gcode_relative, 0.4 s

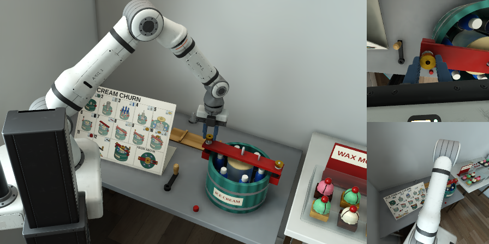R 166 -542 964, 0 0 -100, -42 -91 0, 27. Base. Camera -898 -158 1852, 78 -20 -59, -21 -98 6

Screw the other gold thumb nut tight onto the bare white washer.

G91 G1 X0.0 Y0.0 Z-6.0 A0.0 B0.0 C23.9 S22.9
